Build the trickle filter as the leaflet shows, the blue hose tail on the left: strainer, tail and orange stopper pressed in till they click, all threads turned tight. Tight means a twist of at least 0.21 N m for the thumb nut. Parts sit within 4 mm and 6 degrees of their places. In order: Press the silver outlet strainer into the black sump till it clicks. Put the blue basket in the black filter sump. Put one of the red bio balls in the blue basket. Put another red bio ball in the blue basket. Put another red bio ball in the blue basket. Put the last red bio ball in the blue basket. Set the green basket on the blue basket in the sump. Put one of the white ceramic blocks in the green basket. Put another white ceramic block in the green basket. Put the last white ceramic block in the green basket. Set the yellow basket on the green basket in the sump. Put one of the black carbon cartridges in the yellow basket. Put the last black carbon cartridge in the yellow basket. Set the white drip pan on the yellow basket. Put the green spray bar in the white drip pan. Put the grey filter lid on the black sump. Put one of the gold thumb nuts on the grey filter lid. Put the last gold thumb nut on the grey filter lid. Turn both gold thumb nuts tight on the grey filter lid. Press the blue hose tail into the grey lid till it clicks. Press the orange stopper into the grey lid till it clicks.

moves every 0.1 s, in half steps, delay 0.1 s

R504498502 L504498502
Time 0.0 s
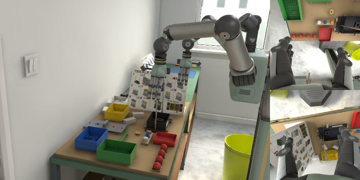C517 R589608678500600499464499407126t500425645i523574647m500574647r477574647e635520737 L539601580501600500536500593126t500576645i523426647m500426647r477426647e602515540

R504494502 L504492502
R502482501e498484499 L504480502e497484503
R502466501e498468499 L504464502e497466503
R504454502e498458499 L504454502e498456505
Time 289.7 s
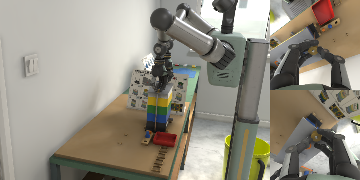C517 R556611677499600500594501533020t500485644i523514646m500522647r477503641e589503735 L543611627501600501417501444019t500514642i523500639m500477647r477487645e536510559

R498496504499584502500 L501496503499556502500
R498496504499584502500 L501496503499554502500
R500496504499586502500t500525486i500485494m500477492r500498499e498510505 L503496503499556502500e505490509
R500496504499578502500t500528484i500483493m500475491r500496498 L503496503501552503500
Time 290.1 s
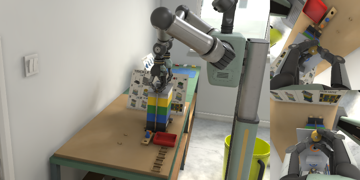C517 R555611678500600500598500478020t500485644i523514646m500522647r477503641e588505737 L542611627501600500403501476019t500514642i523500639m500477647r477487645e536510559

R501496503499550502500t500529483m500474491r500495498 L504496502501532503500
Rr500497499
Rt500528484 L504496502499502502500
Rt500527485r500500501 Lr500516492
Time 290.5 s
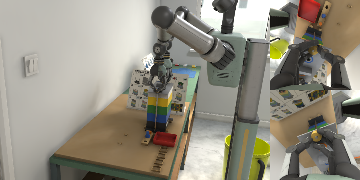C517 R555611679500600500583500444019t500486644i523514646m500523647r477499640e589507738 L542611627501600501400501500019t500514642i523500639m500477647r477487645e537509559

Rt500525486i500484493m500475491r500501501
hold
R503496499t500524487m500476491r500502500
Rt500523488i500485494m500476492
R501494498r500502501
Lt500472484m500529489
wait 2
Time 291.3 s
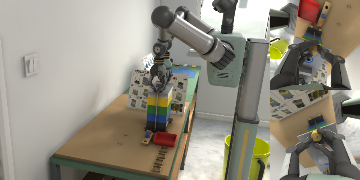C517 R555611679500600500583500445019t500486644i523514646m500523647r477502641e588507738 L542611627501600500400501501019t500514642i523500639m500477647r477487645e537509560

R503496499501508503500 L504496500501506503500
R503496499501516503500t500523488m500477492 L504496502501514503500
R502496501500532500500i500486494 L504496502499530502500
R499496502500546500500t500522488 L504498502499546502500
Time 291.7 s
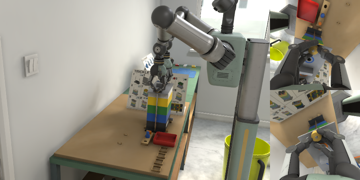C517 R555611679499600500579501438019t500485644i523514646m500522647r477502642e588507738 L542611628500600500400500508019t500514643i523500639m500477647r477487645e537509560

R499496502499554502500t500522489e499502502 L501498503502554501500e505492504
R502496501499554502500 L504498502502554501500
R502496501499554502500 L504496502501554503500
R502496501499556502500 L504498502501554503500
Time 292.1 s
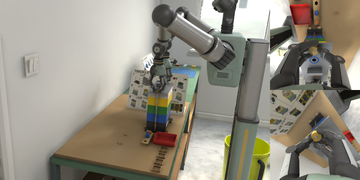C517 R555611679500600500550500413020t500485644i523514646m500522647r477502642e588508739 L542611628501600500411501545019t500515643i523500639m500477647r477488645e537507560

R502496501501556503500 L504498502501554503500
R502496501502556501500 L504498502499556502500
R502496501500554500500e499504502 L504498502500556500500
R502496501499552502500 L504498500502550501500
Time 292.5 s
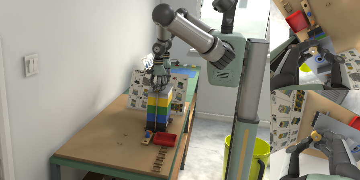C517 R555611680500600500508500400020t500485644i523513646m500522647r477502642e588510741 L541611629501600500439501579019t500515643i523500639m500477647r477488644e538506562

R503496499499534502500 L504496500502532501500
R501496498t500521489i500487495m500478492r500501500
R501496498502504501500
hold
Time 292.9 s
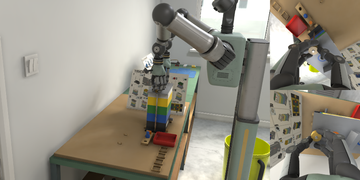C517 R555611681499600499494499400020t500485644i523513646m500522647r477502642e589510742 L541611629501600500450501587019t500514643i523500639m500477647r477488644e538506562

hold
R501496498500508500500 L505496498502508501500
R501496498500514500500 L505496498502516501500e504494500
R503496499500522500500 L505498498502528501500
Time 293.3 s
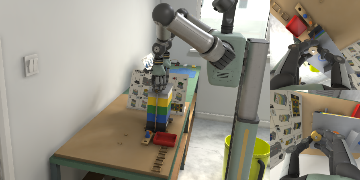C517 R555611681500600500491500400020t500485644i523513646m500522647r477503642e588510741 L542611629501600500453500588019t500515643i523500639m500477647r477488644e538506562

R503496499499530502500 L505498498501542503500
R503496499501532503500 L504496500501550503500
R503496499502532501500 L504496500502550501500
R503496499500534500500 L505498498502550501500t500472485m500529488r500516492
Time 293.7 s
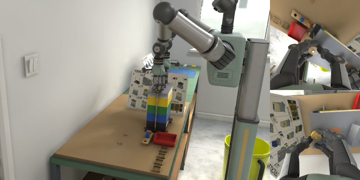C517 R556611681499600500469500405020t500485644i523513646m500522647r477503642e588512742 L542611630500600500486500599019t500514643i523500639m500477647r477488644e539504563

R503496499500534500500e500498500 L505498498502550501500e505492504
R502496501502532501500 L505496498500552500500
R502496501502530501500 L505496498500548500500
R500496500500520500500 L503498497502530501500
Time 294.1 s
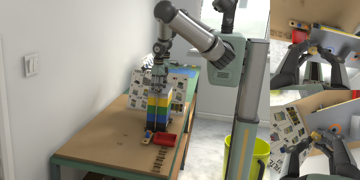C517 R556611681499600500451500413020t500485644i523513646m500523647r477503642e589511742 L542611630501600500518500598020t500515643i523500639m500477647r477489644e539503564

R500496500500510500500t500522489i500489495m500476491r500499500
L502496496500504500500
hold
R498496499
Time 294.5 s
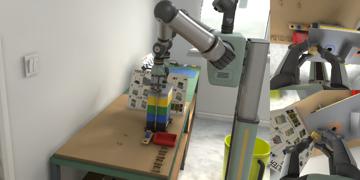C517 R556611681500600499446499416020t500485644i523512646m500523647r477502642e589512743 L542611630501600500526500597020t500515643i523500639m500477647r477489644e539503564

Rt500516493i500491497m500482494 Lt500478490m500523492r500511495
Rt500506498i500497499m500494499 Lt500492497m500508498r500504498
Rt500499500i500501500m500501500r500501500 Lt500501500m500500501r500499500
Li500499500m500499500
Ri500501500r500502501 Lt500501500r500499500
Rt500500499i500502500m500500499r500502501 Lt500500499i500498500m500500499r500498500
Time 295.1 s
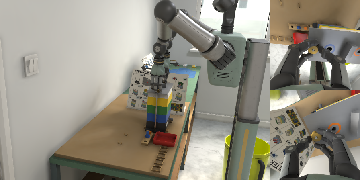C517 R556611681500600500446500416025t500483645i523513646m500525647r477503642e588512742 L542611630500600500526499596026t500518644i523500639m500474647r477488644e539503564

Rt500498500i500504500m500502500r500504501 L502500496t500501499i500496500m500498499r500496500
Rt500493500i500511500m500506500r500512502 Lt500507500i500487504m500494500r500489501
Rt500489500i500515500m500509499r500518503 Lt500509501i500481506m500494500r500485502
Ri500516500m500505499r500517503 Lt500511501i500481506m500497500r500484502
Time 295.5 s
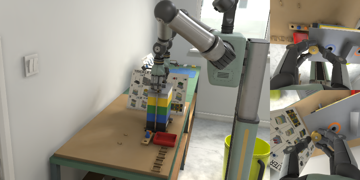C517 R556610681500600500445499416031t500479645i523519646m500528647r477509643e588512742 L542611630500600500527500596032t500521644i523493641m500472647r477482645e539503564

Rt500494500i500508500m500501499r500513502 Lt500506501i500486504m500501500r500492501
Rt500498500i500501500m500498500 Lt500502500i500492502r500499500
R504496500i500497500m500497500r500504501 L503494499i500495501m500503499r500502500
R504482500m500496500 L503482499m500503500
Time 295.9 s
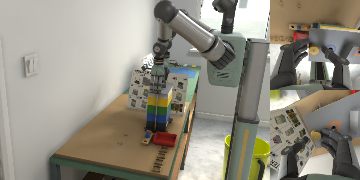C517 R555610681500600500445500416041t500472645i523528646m500530646r477525646e589512742 L542611630501600500527500596039t500528644i523476646m500471647r477473646e540503564

R505468504 L502470496m500503500
R511464529m500497500 L491464476500498500500
R520466559 L475464452500494500500t500500501
R525476583e576486551 L461478429500492500500e520502428
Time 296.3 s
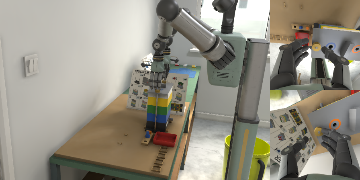C517 R557604685499600500445499416038t500472645i523526646m500527646r477525646e592510745 L540605626500600501526499597036t500528644i523474646m500474647r477474646e542501560

R531488594e585486550 L456500420500490500500e519512427
R532492601e588504554 L460530421500488500500e498542434
R530494601e582520553 L472560435497488501500e480566450
R528494602e580528548 L482584455497488501500e467578470
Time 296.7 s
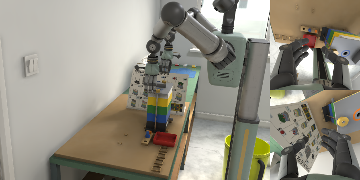C517 R563601706499600499445499416037t500472645i523526646m500526646r477525646e611508757 L532608610501600501518499598036t500528645i523474646m500474647r477474646e545505544

R530494602e579532543 L491596474499490502500e464580488
R530494601e574530535 L501600487499490502500e464572502
R530494592e567516522 L508600492499490502500e466578507
R523494571e549508513 L508602492499490502500e469584506
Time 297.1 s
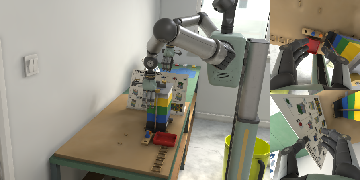C517 R570600731499600499445499416037t500472645i523526646m500526646r477525646e633516768 L530631605501600500509500600036t500528645i523474646m500474647r477474646e536526540

R514496543e525508507 L506600492500492500500e475588502
R507498518e507504503 L504596491500494500500e482578505
L503592493501494503500
L502568495501496503500e492552503
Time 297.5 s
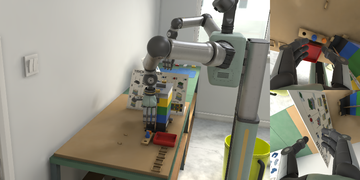C517 R571600737499600500445499416037t500472645i523526646m500526646r477525646e638518769 L531653604501600500504500600036t500528645i523474646m500474647r477474646e532542541

L503542497e498544495
L503518499e501528498
hold
hold
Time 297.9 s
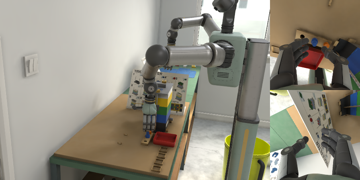C517 R572601737499600500445500416037t500472645i523526646m500526646r477525646e637517769 L531659604500600500503500600036t500528645i523474646m500474647r477474646e531548541

hold
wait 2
R501500498
hold
hold
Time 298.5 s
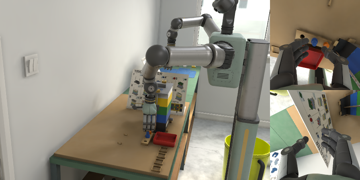C517 R571600737499600500445500416037t500472645i523526646m500526646r477525646e637518769 L531659604500600500503500600036t500528645i523474646m500474647r477474646e531548541

hold
L503510499t500498500i500502501m500502500r500502501
L503520499499498502500t500494498i500502500m500503499r500502500
L503530499t500498500i500501500m500502500r500501500
L501536498t500499500i500501500r500501500
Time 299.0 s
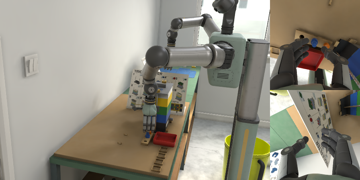C517 R571600737499600500445500416037t500472645i523526646m500526646r477525646e637518769 L531662604500600500502500600032t500525645i523476647m500476646r477475647e531551542

L502532496
L502524496
L503512499
hold
